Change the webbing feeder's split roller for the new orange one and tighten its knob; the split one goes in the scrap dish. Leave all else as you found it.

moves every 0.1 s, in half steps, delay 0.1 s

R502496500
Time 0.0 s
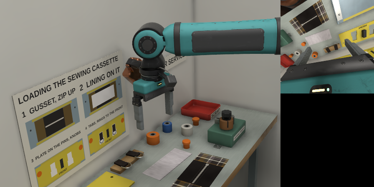C521 R500616493500600500429500430110

R509498504500504500500
R520498513500510500500
R539498526500520500500
R558498541500532500500
R572500552500542500500
R583500559500548500500
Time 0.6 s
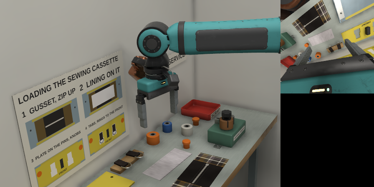C521 R506616497500600500421500439110

R586500562500550500500
R588500562502550500500
R588500564502550500500
R590500563502550500500
R589500565500550500500
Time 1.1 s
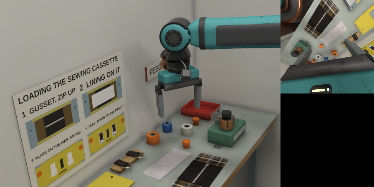C521 R522616510500600500405500470110

R589500565500552500500
R588500564500552500500
R588500562500552498500
R588502562500550498500
R588502562502550499500
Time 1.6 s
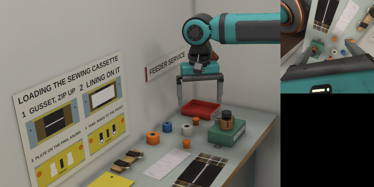C521 R540617523500600499400500506110

R586502562502550499500
R584506561502550499460
R577510555500550500460
R568518549500548500460
R553522537500540500476
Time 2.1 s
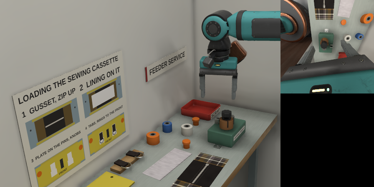C521 R556619535500600500408500540065

R536524523502532499500
R520520511500520498500
hold
hold
hold
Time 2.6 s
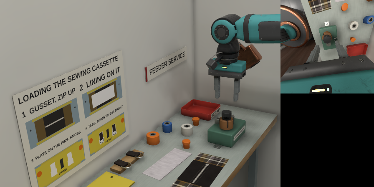C521 R562623540500600500417500556052

hold
hold
hold
R502496499
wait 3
R502500499
R502512499
R502528499
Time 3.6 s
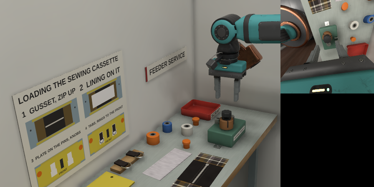C521 R562623539500600500417500556052

R500550498502500500500
R500564498
R500562498
R502552499
R502536500
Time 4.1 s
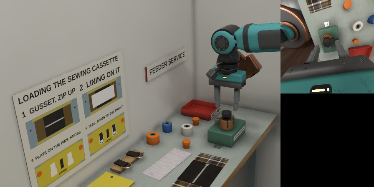C521 R562633539500600500417500556052

R502524500
R502514500
R502506499
hold
hold
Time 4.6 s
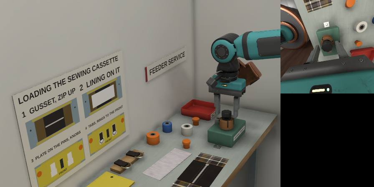C521 R562638540500600500417500556052

R500498498500500500460
R500498498500500500460
R500498498500500500461
hold
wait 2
R502498499500476500500
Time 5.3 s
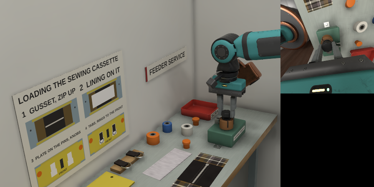C521 R562638539500600500417500556031

R502498499500448500500
R502498499500410500500
R502498499500384500500
R502498499500366500500
R502498499500360500500
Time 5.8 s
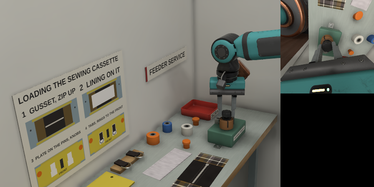C521 R562638539500600500400500502031

R502498499500358500500
R502498499500356498500
R502498499500356498500
R502498499500356498500
R504498499500358498500
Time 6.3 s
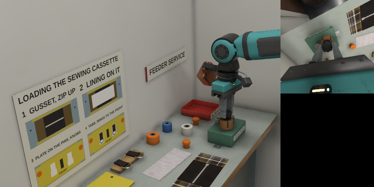C521 R561638539499600500444500417031

R504498499500358498500
R504496499500356498500
R504496499502356499500
R504496499502356499500
R504496501502358499500
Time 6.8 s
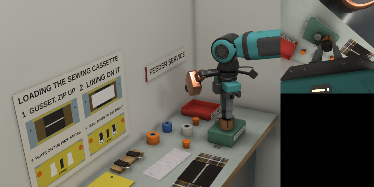C521 R561638539500600500538500408031

R504496501502358499500
R504496501502358499500
R504496501502356500500
R504496501502356500500
R504496501500356500500
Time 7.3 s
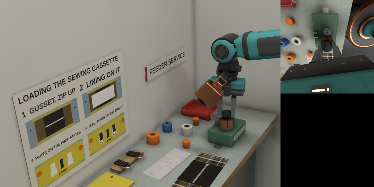C521 R562638539500600500598500481031

R504496501502360500500
R502496500502378500500
R502496500502400500500
R502498500500436500500
hold
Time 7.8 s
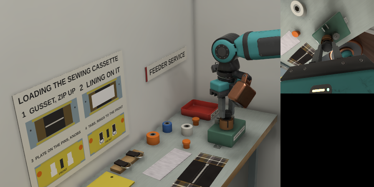C521 R562638539500600500584500554031

hold
hold
hold
R502498500500520500511
R502498500500546500500
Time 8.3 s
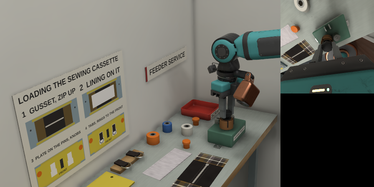C521 R562638539500600500579500561039

R500498500500584500500
R500496498500616500500
R500496498502638500500
R500498498502646500500
R500498498501648502500
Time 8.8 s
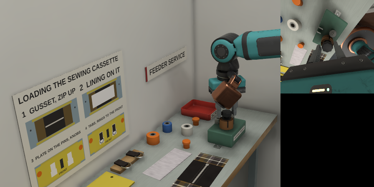C521 R562637539500600501599500490042

R500498498500648502500
R500498498500650502500
R502498499500650502500
R502498500501650502500
R502498500501648502500
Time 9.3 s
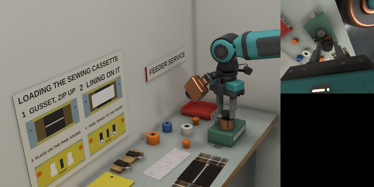C521 R561638539500600500541500409042

R502498500501648502500
R502498500500648502500
R502498499500650500500
R502498499500650500500
R502498499500650500500
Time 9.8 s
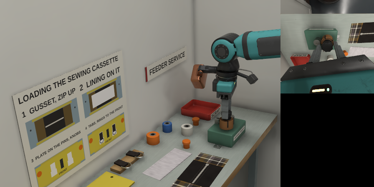C521 R562638539500600500443500418042

R502498499500648500500
R502496499500648500500
R502498499500648500500
R502498499502650500500
R502498499502650500500
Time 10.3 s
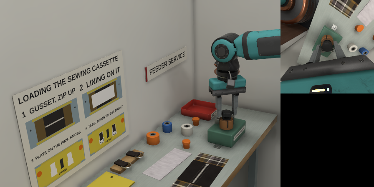C521 R562638539500600500400500508042

R502498499500650500500
R502498499500648502500
R500498498500648502500
R500498498500648500500
R500496498500650500500
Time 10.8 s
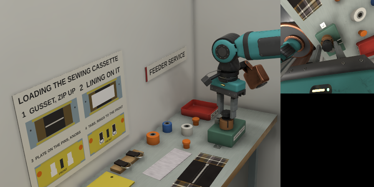C521 R562638539500600501456499590042

R500498498498646500500
R502498499500626502500
R502498499500600502500
R502498499500562502500
R500498498500528500460
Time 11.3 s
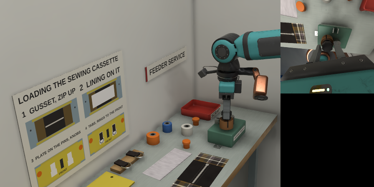C521 R562637539500600501537499593042

R500498498500490500460
R500498500500458500464
R500498498500418500500
R500498498500384500500
R500498498500362498500
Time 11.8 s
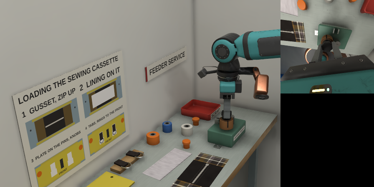C521 R562637539500600500506500600031

R500498498500352498500
R500498498500350498500
R500498498500350498500
R500498498500350500500
R500498498500350500500
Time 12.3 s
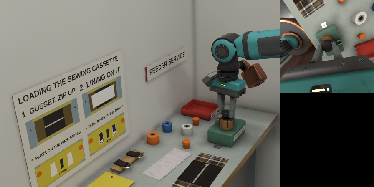C521 R562637539500600500418500558031

R500498498500348498500
R500498498500348498500
R500498498500348498500
R500498498500350498500
R500498498500350498500
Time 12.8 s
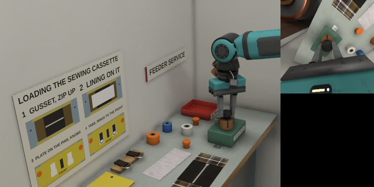C521 R562637540499600500409500458031

R500498498500352498500
R500498498502352499500
R500498498502352499500
R500498498502352499500
R502498499502350499500
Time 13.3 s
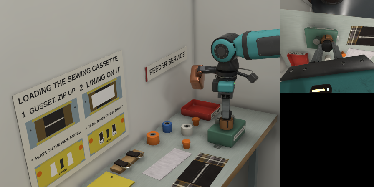C521 R561637539500600500490500401031

R502498499502350500500
R502498499502352500500
R502498499502352500500
R502498499502352500500
R502498499500352500500
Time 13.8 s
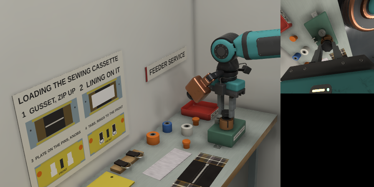C521 R561637539500600500580500440031

R502498499500352500500
R502498499500352500500
R502498499500354500500
R502498499500372500500
R502498499500396500500
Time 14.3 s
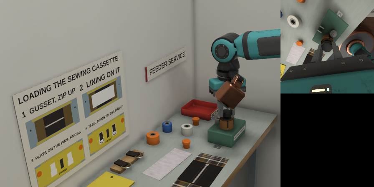C521 R562637539500600500593500536031

R502498499500434500500
hold
R500498498500488500500
hold
hold
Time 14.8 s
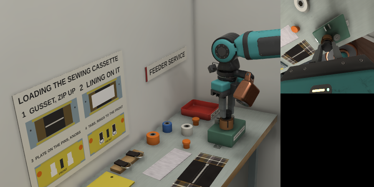C521 R562637539500600500579500562031

hold
R500498498500520500511
R500498498500544500500
R500498498500584500500
R500498498500616500500
R500498500500638502500
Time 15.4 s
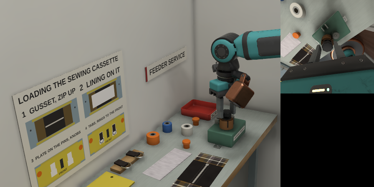C521 R562637539500600500596500529042

R500498500500646502500
R502496500501648502500
R502496499501648502500
R502496499501648502500
R502498499500648502500
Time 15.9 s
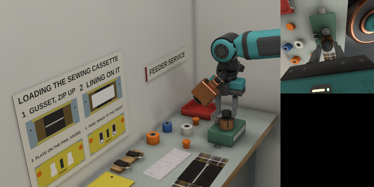C521 R561637539500600501575500434042

R502498500500650502500
R502498500500650502500
R502498500500650500500
R502498500500648500500
R502498500500648500500
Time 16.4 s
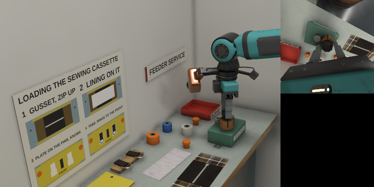C521 R562637539500600500481500402042

R502498499502648500500
R502498499502650500500
R502498499502650500500
R502498499500650502500
R502498499500648502500
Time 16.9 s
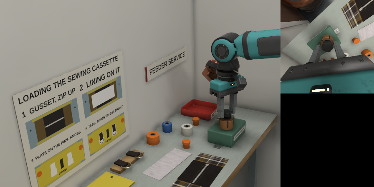C521 R562637539500600500406500467042

R502498499500648502500
R502498499500648500500
R500498498500648500500
R500498498500650500500
R500498498500650500500
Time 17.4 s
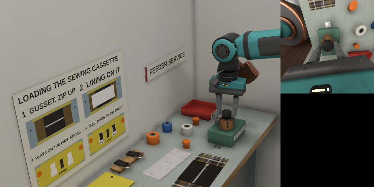C521 R562637539500600501423499564042

R502498499500650500500
R502498499500648500500
R502498499500644502500
R500498498500626502500
R500498498500600502500
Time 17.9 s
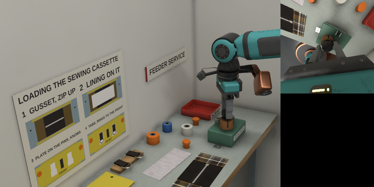C521 R562637539500600501514499599042

R500498498498562500500
R502498499498528500460
R502498499500490500460
R502498499500458500460
R502496499500418500500
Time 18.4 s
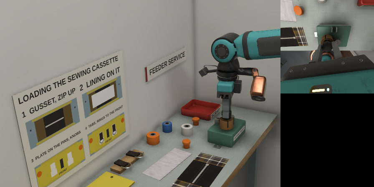C521 R562637539500600501533499594031

R502496499500384500500
R502496499500362500500
R502496499500352500500
R500496498500352498500
R500496498500350498500
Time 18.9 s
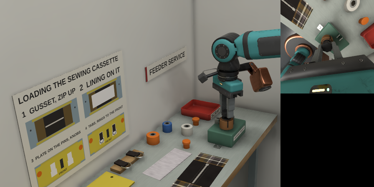C521 R562637539500600500447500585031

R500496498500350498500
R500496498500350498500
R500496498500350498500
R500496498500350498500
R500496498500350498500
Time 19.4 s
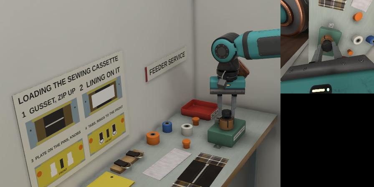C521 R562637539500600501400500498031

R500496498500352498500
R500496498500352498500
R500496498500352498500
R500496498500352498500
R500496498502352499500
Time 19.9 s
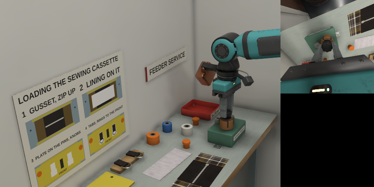C521 R561637539500600500451500413031

R500496498502350499500
R500496498502350499500
R500496498502350500500
R501496496502352500500
R501496496500352500500
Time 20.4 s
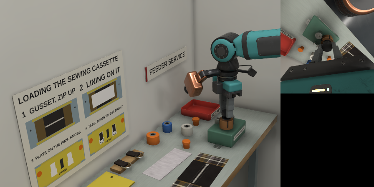C521 R561637539500600500550500413031

R501496496500352500500
R501496496500352500500
R502496499500352500500
R502496499500352500500
R502496499500354500500
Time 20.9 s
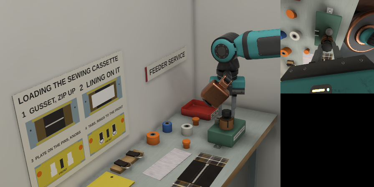C521 R562637539500600500600500499031

R502496499500372500500
R500496498500396500500
R500496498500434500500
hold
R500496498500488500500
